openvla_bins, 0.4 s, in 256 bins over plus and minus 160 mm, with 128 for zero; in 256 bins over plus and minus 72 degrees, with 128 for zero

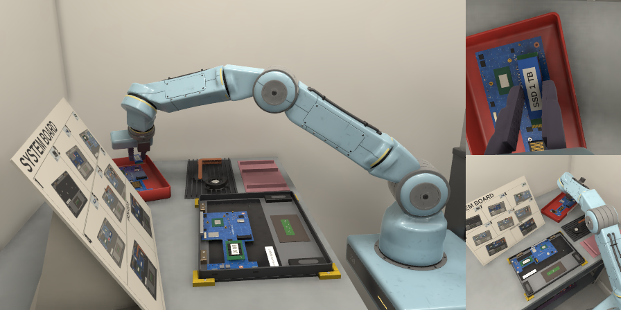R -255 0 1171, -17 67 72, 94 -11 33, 21. Camera 1257, -2 -96 -29

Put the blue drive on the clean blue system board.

143 132 108 128 130 129 39
